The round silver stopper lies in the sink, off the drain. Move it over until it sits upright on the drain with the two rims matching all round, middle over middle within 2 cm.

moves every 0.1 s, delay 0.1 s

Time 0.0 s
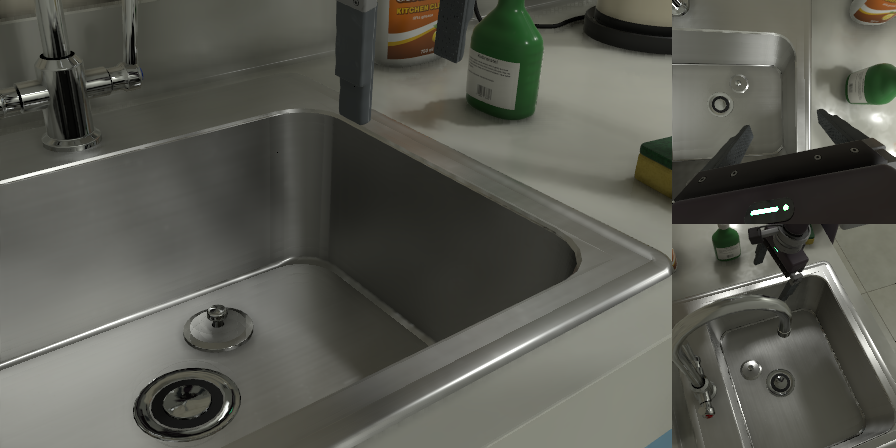C530 R514554403498597523566484573110e562453369

hold
R495502500500499501500
R487505501500497502494
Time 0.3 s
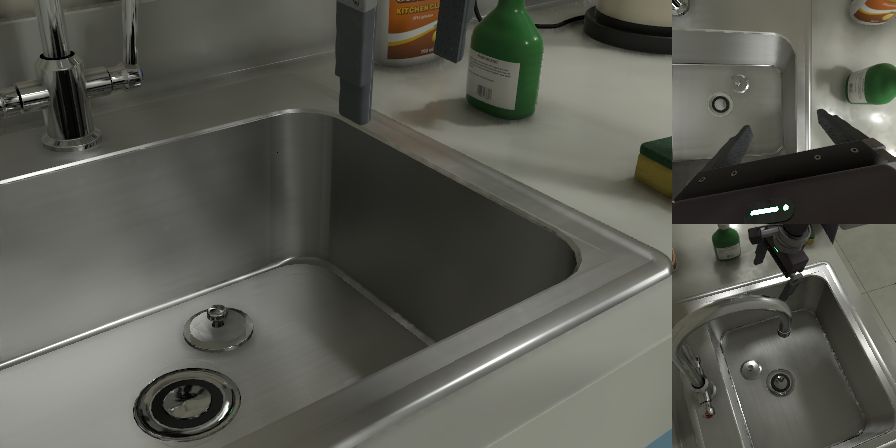C530 R514554403498597523566484573110e562453369

R479510502500496503500
R472516502499495504481
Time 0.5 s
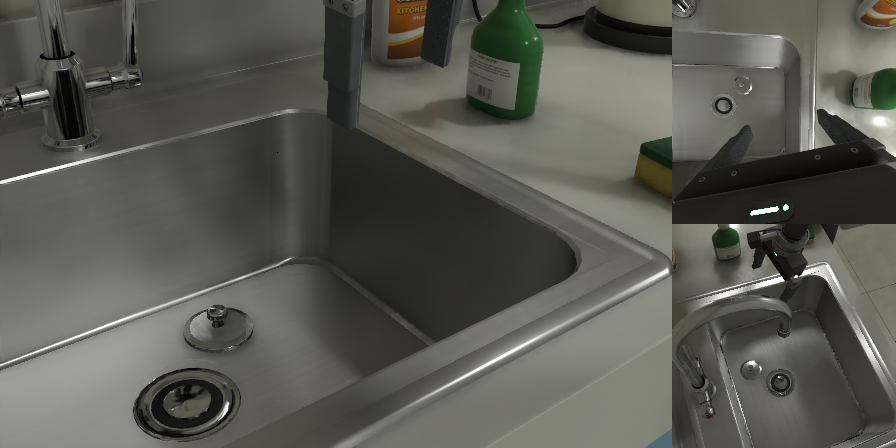C530 R509557404495597523564485575109e559455370

R467523502499494505500
R464530502499494505487
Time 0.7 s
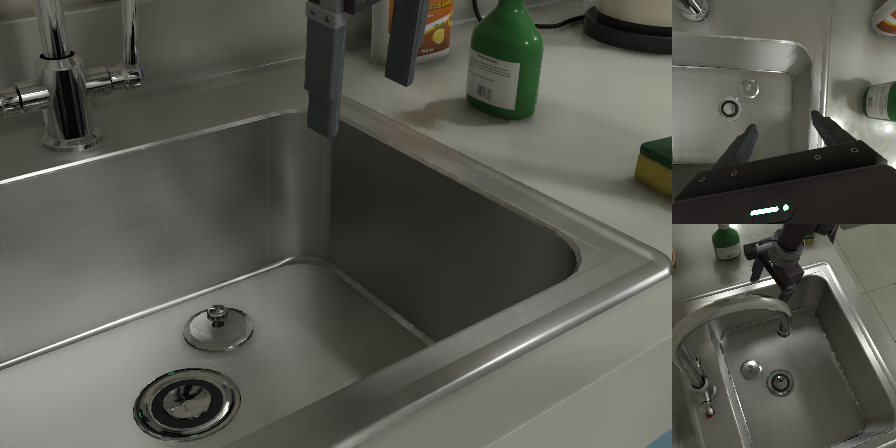C530 R504560404492597522562487578091e557457371

R465534502500494505500
R465537501500494505488
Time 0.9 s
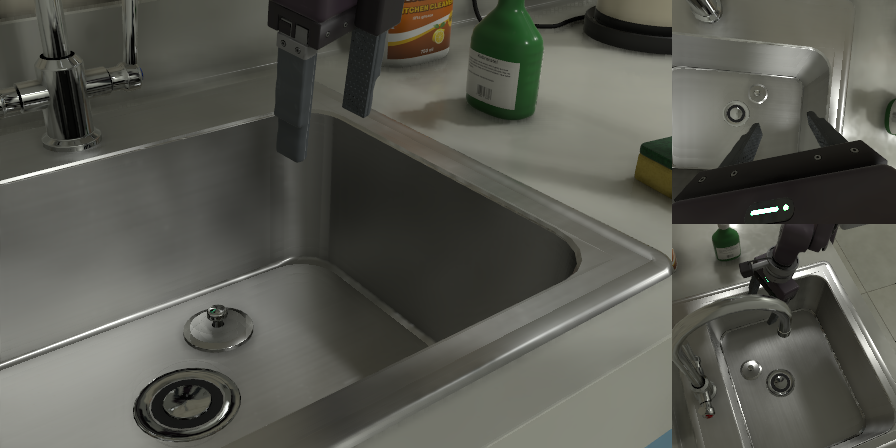C530 R496567404489597521559490580078e552462373

R467538501500493506500
R469539502499493506496
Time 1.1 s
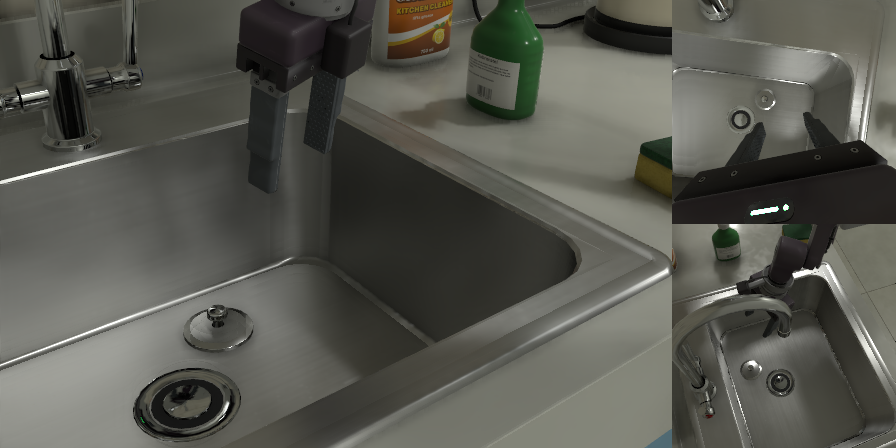C530 R489575405485597520555491583066e546469374

R470541502499494506500
R472543502499494506500
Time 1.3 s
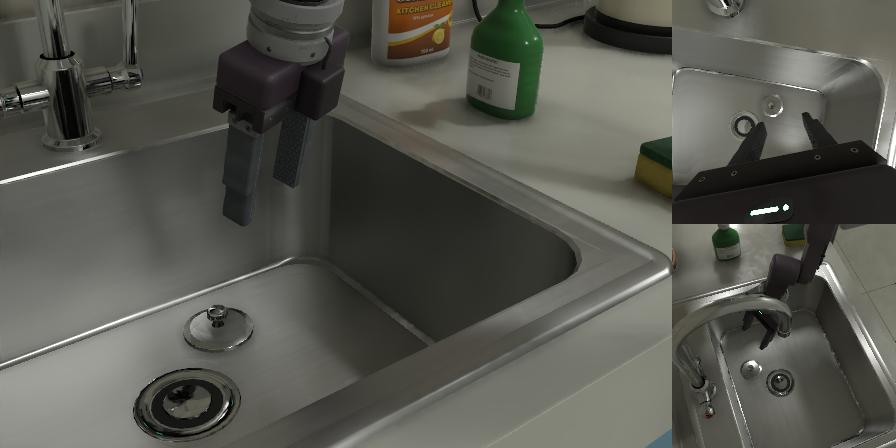C530 R482584405480596519552494585062e541476376

R477539502500494506500
R481535502500494506500
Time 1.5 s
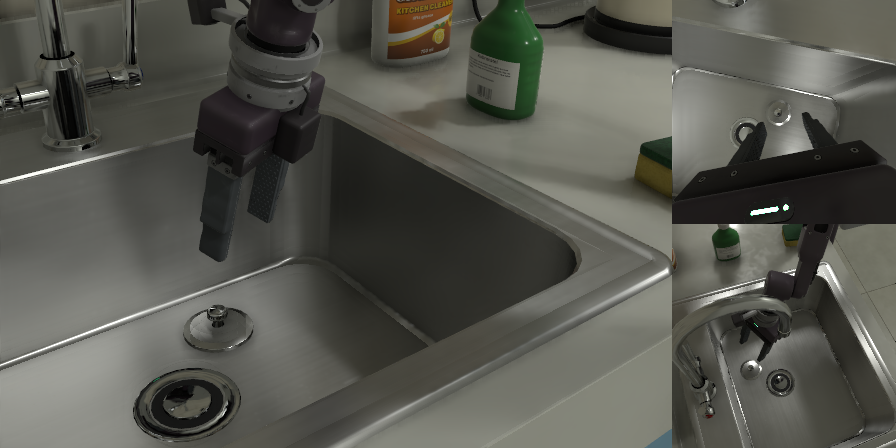C530 R477593405476596517548496588062e536484378

R486529501500494505500
R491522501499495504500
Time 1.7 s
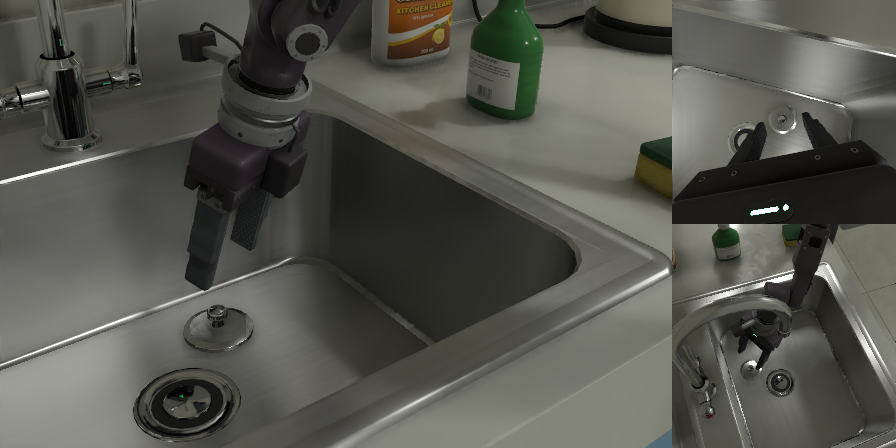C530 R473601406472595516543498590062e532493379

R494515501500496504500
R496509501
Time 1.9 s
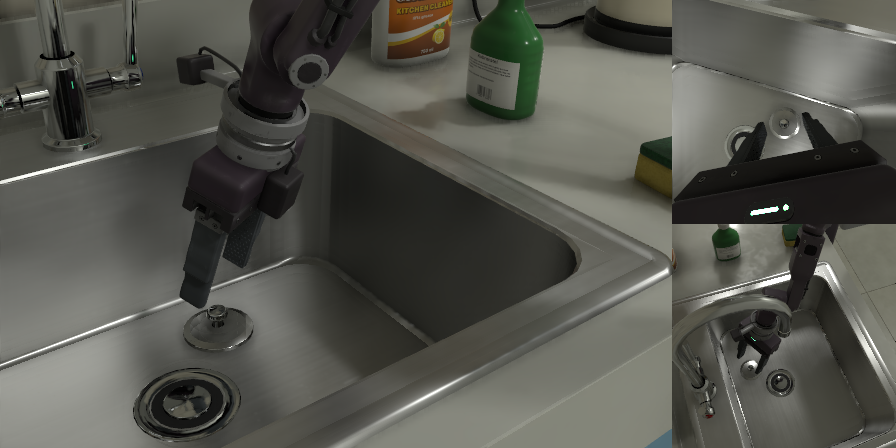C530 R471604406470594514541500591062e532495380

R498505500500499501500
hold
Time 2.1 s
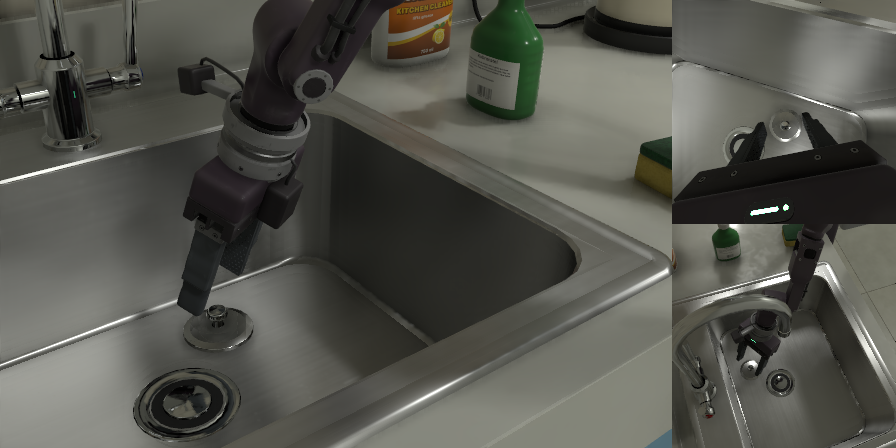C530 R471606406468594514540500592062e531497380

hold
R500501500500500500486
R499509500
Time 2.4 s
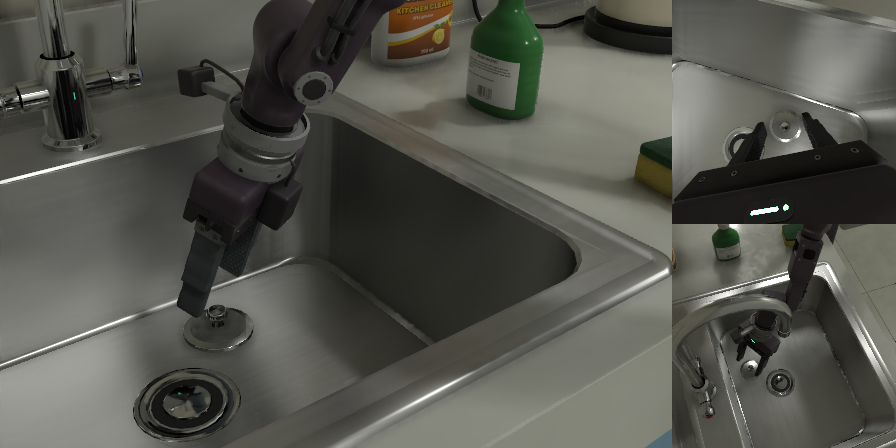C530 R471606406468594514540500592062e531497380

R498517500500500500480
R498516500
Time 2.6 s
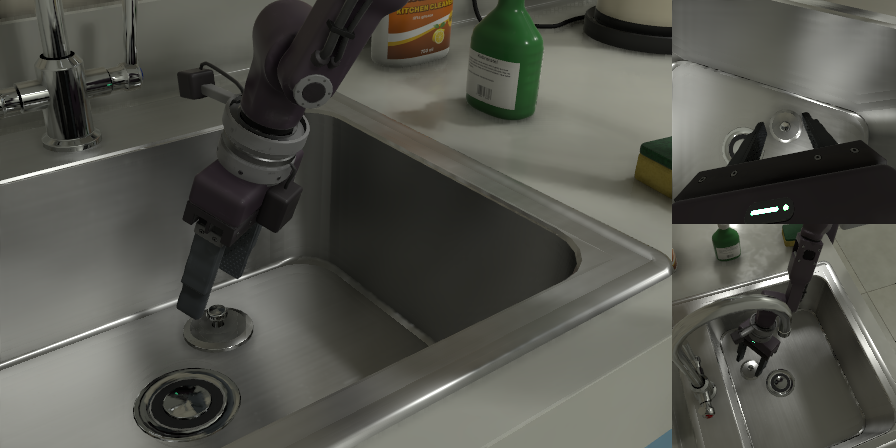C530 R470607406468594514540500592062e531498380

R499511500
R500506500
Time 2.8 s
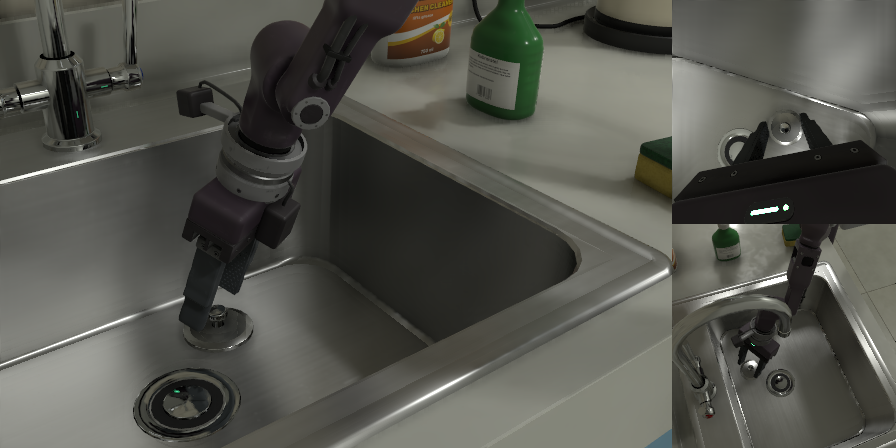C530 R470611406468594514540500592043e530502380

hold
hold
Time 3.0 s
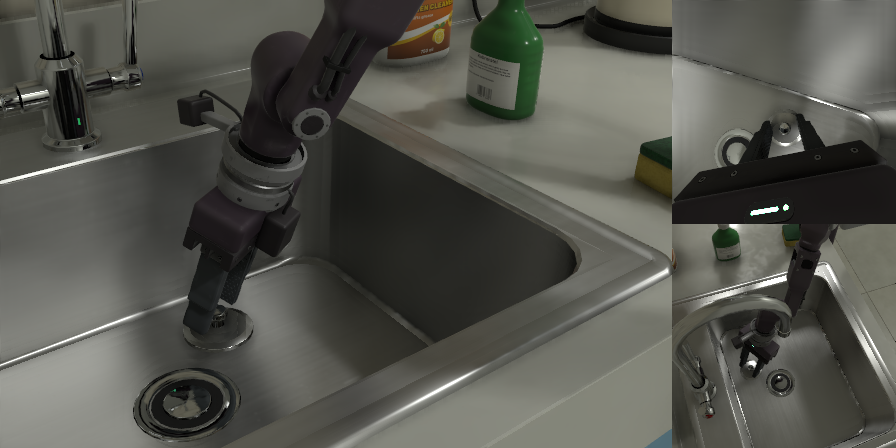C530 R470613406468594514540500592042e530503380

R500500500500500500460
R500500500500500500460
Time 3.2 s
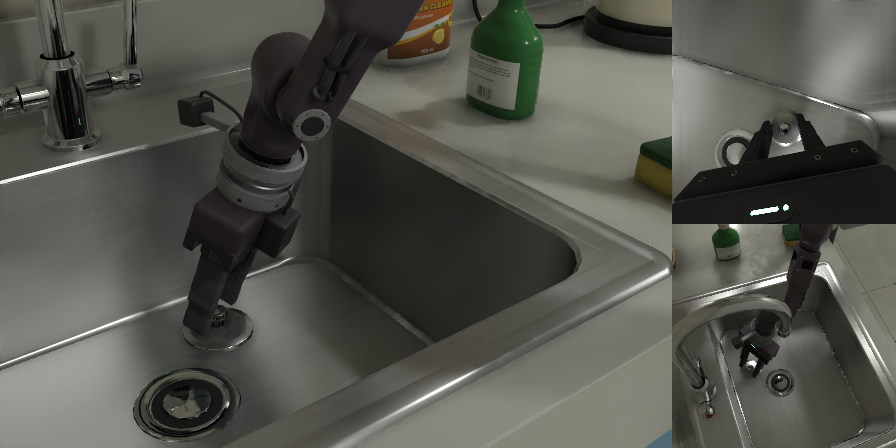C530 R470613406468594514540500592032e530503380

R500500500500500500479
hold
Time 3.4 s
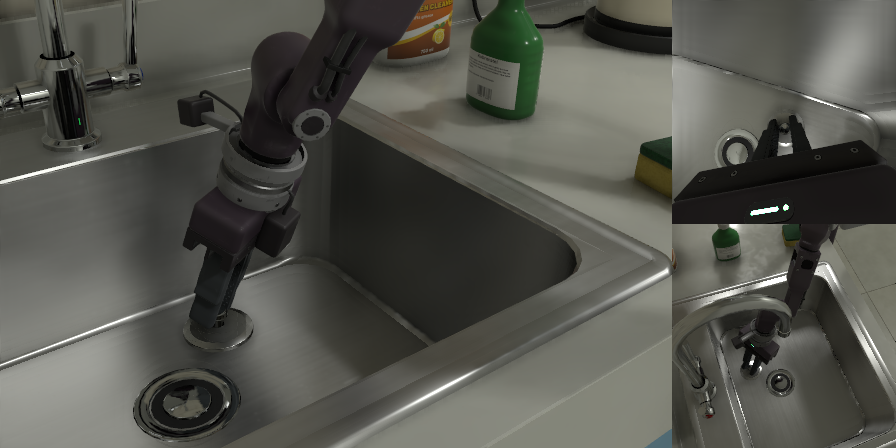C530 R470613406468594514540500592020e530503380

R500499500
R500495500
R499489499
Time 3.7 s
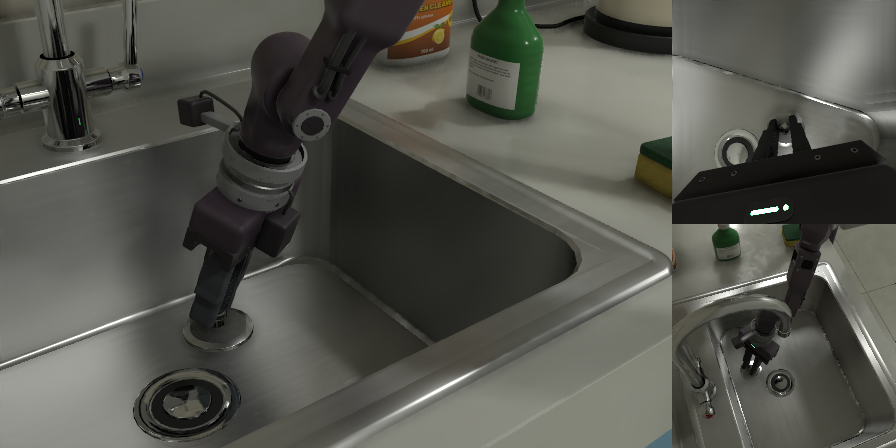C530 R470613406468594514540500592020e530503380

R499486496
R499486494
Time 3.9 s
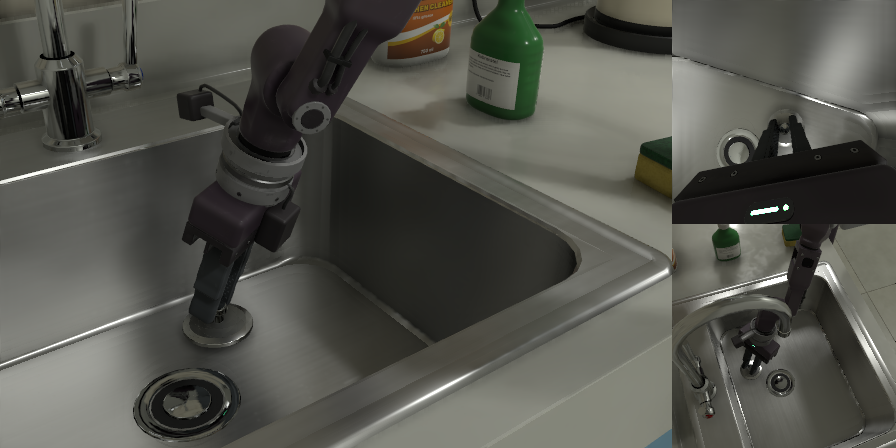C530 R470610406468594514540500592020e530501380

R500491495
R500497498
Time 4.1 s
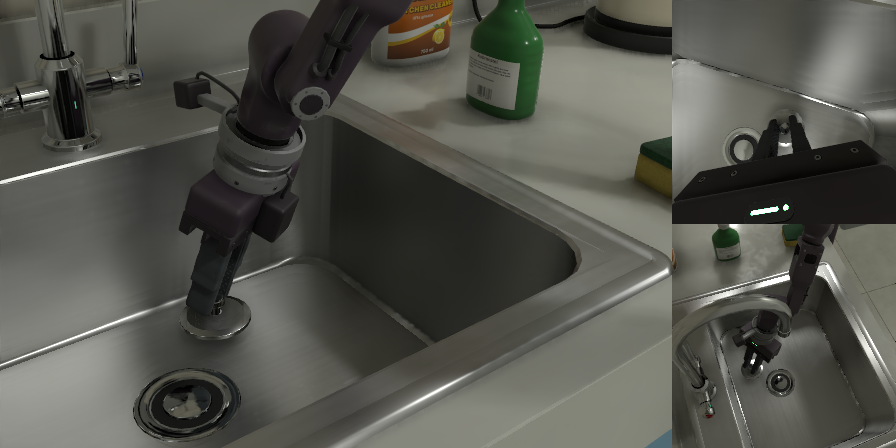C530 R470607405468594514540500592020e531499379

hold
hold
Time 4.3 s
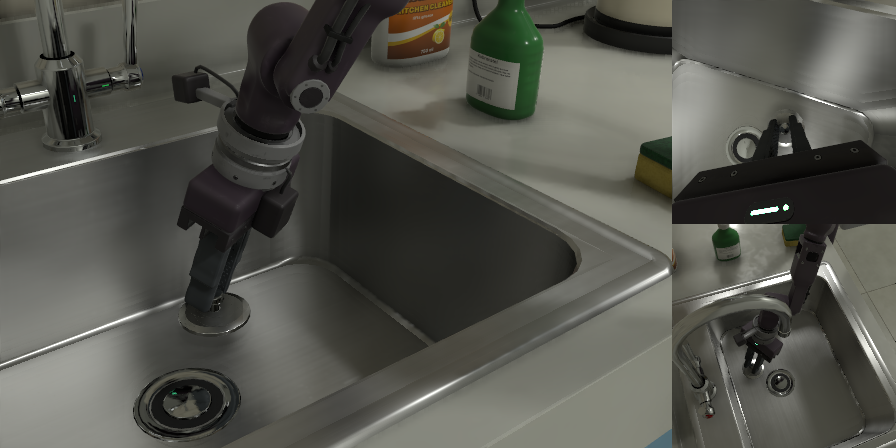C530 R470607404468594514540500592020e531498378

R499499492500497500500
R498497483500495500500
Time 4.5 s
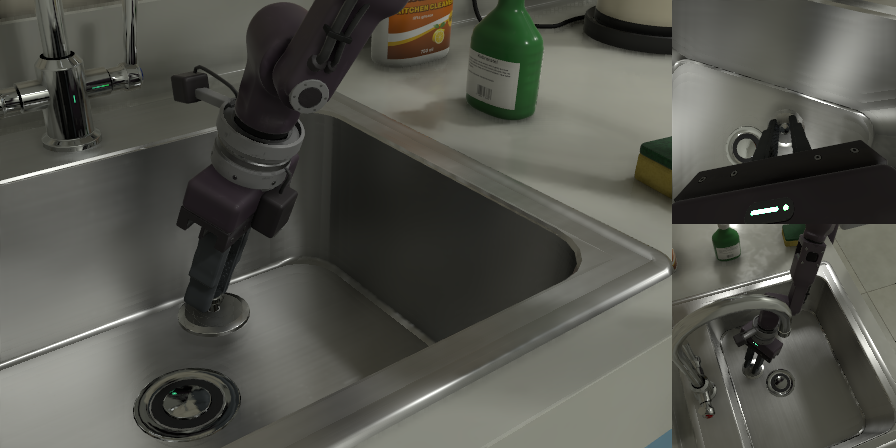C530 R470607404468594514539500592020e531498379

R496496473500493500500
R495497467500492500500
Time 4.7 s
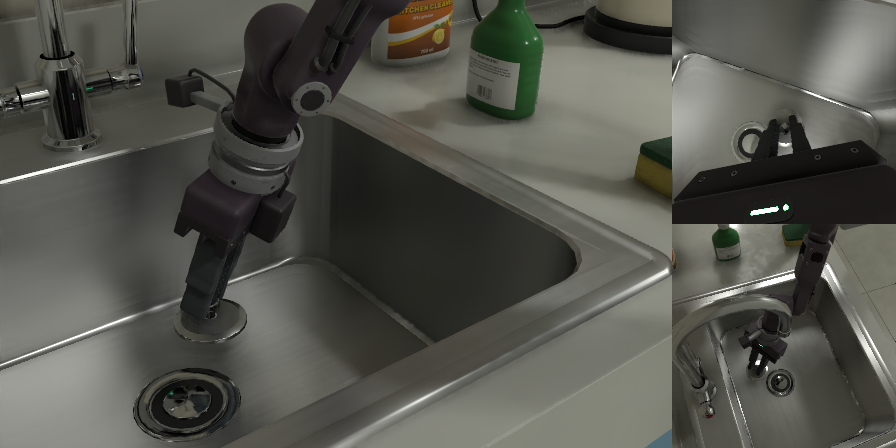C530 R469606399467594513535500594020e531497377

R495500464500491500500
R496504465499491500500
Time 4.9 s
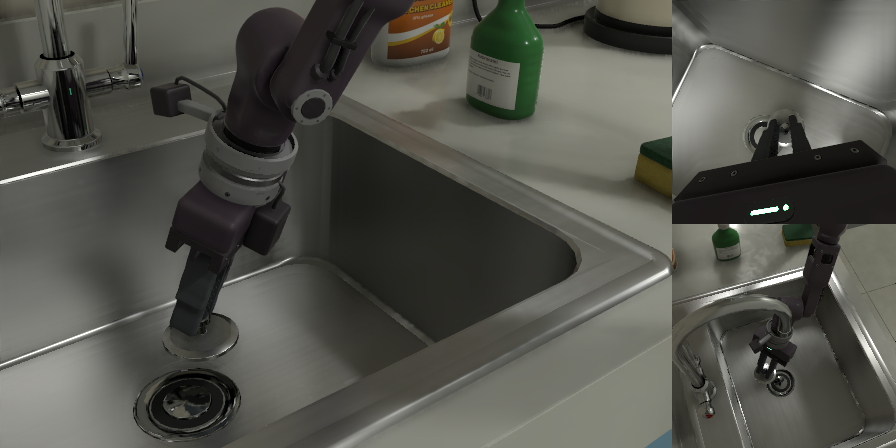C530 R468605392466594511529499596020e530496373

R497509472499491500500
R498513481500492500500
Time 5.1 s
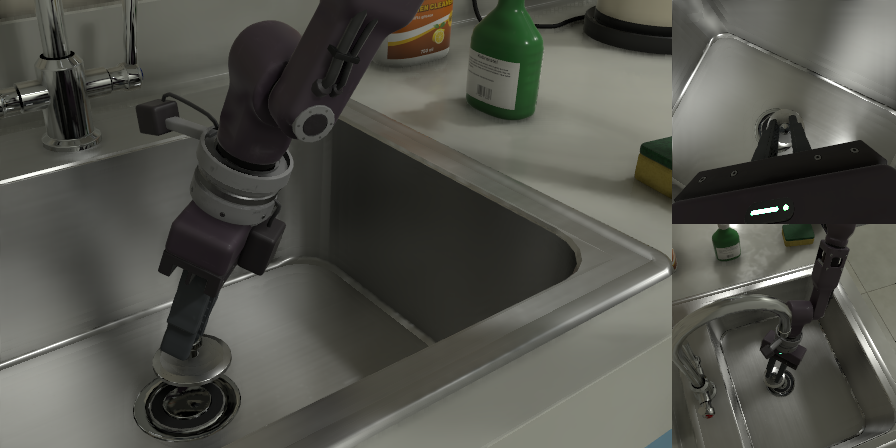C530 R467607384466594508523500597020e530496369

R499513491500494500500
R499511496499496500500
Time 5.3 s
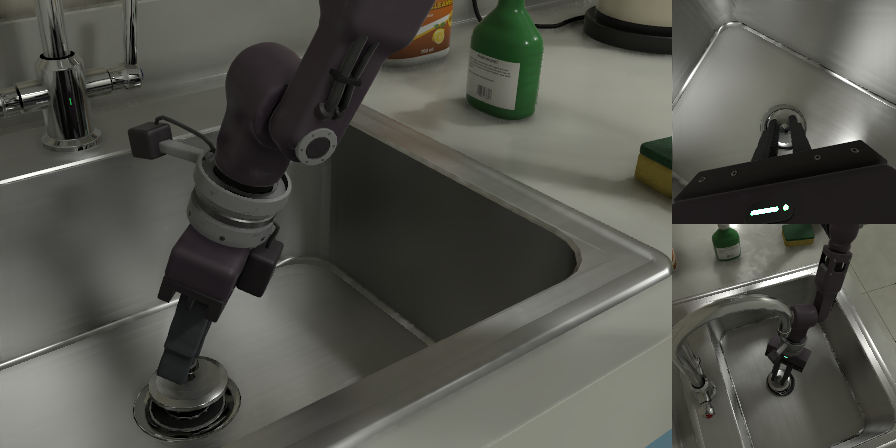C530 R467610381466594506517500598020e529498367

R499508499
R500505500
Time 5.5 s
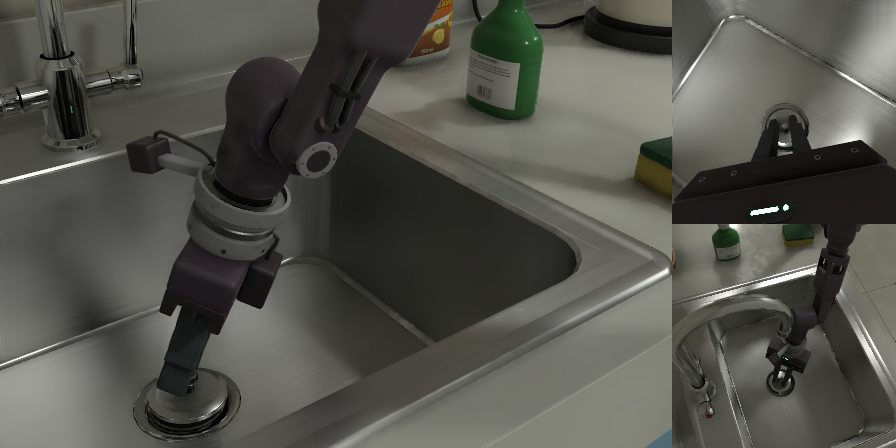C530 R467612381466594505515500599020e528501368

hold
hold
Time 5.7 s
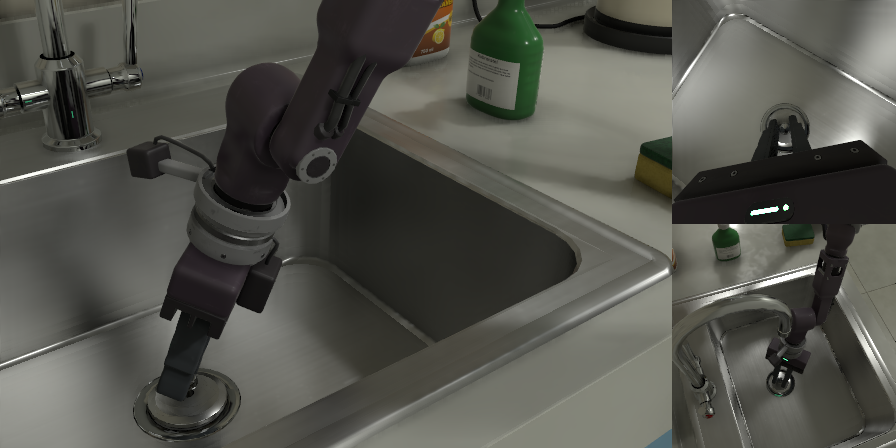C530 R467613381465594505515501599020e528501368

R500500500
hold
R500500500501500500524
hold
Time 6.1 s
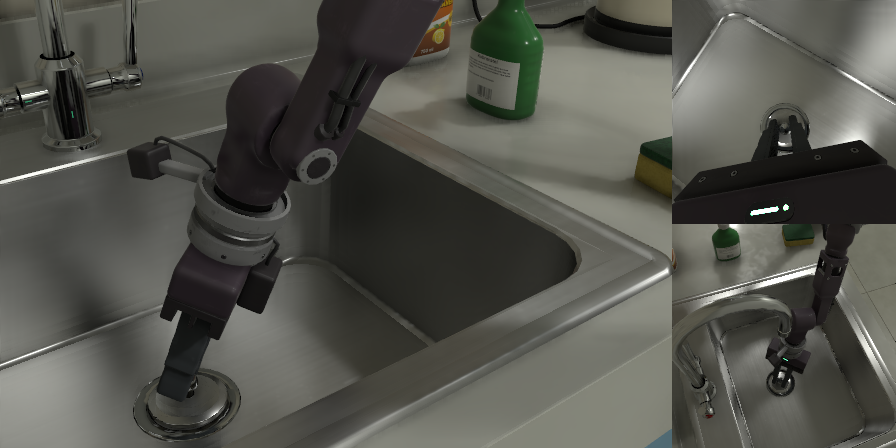C530 R467613381465594505515501599020e528501368

hold
hold
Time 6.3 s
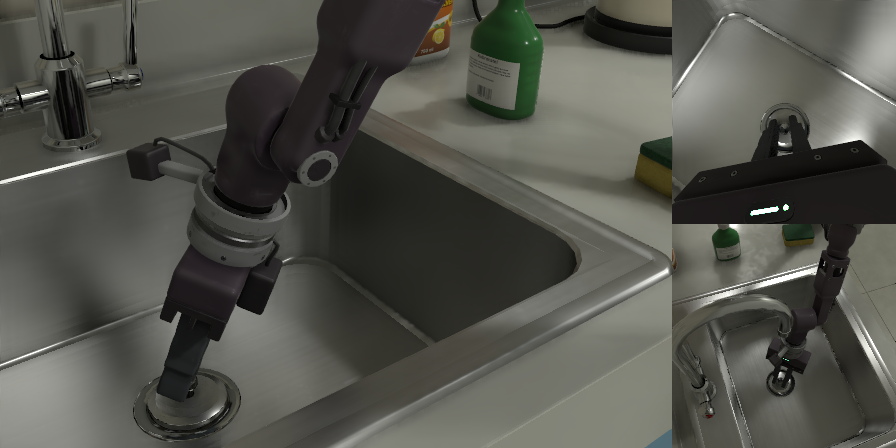C530 R467613381465594505515500599021e528501367

hold
hold
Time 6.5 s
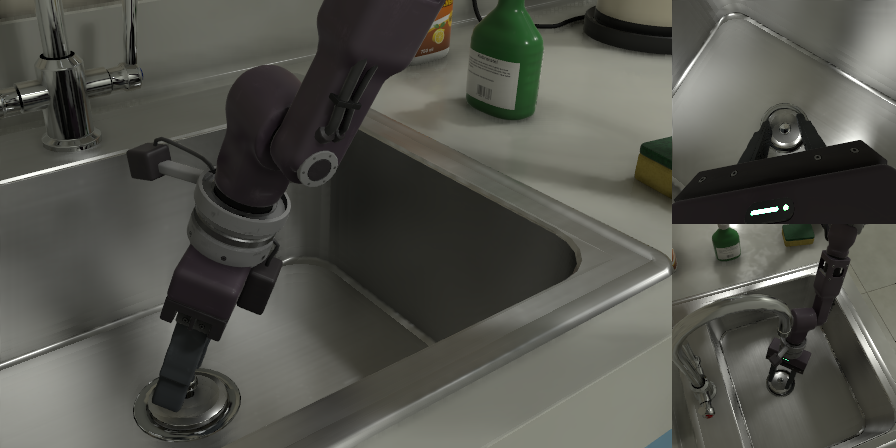C530 R467613381465594506515500599044e528501367

R500499500500500500512
R502492500
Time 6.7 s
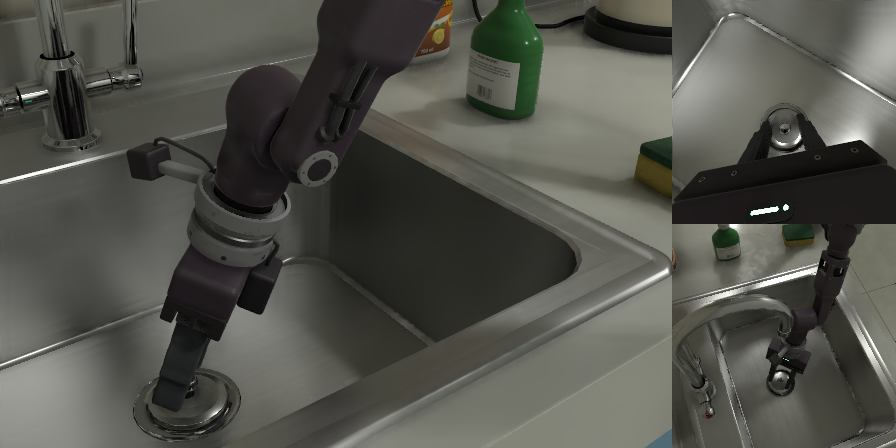C530 R467613381465594506515500599054e528501367

R504482500500500500525
R507470499
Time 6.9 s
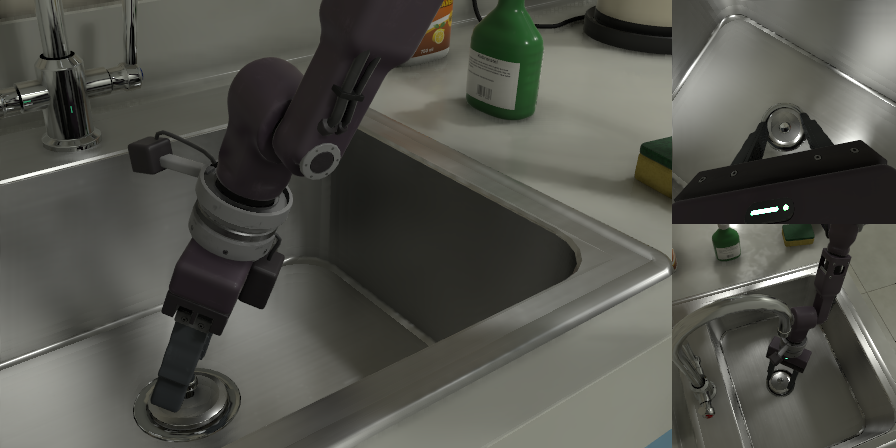C530 R467610381465594506515500599066e528500367

R511463498500500500528
R514460497
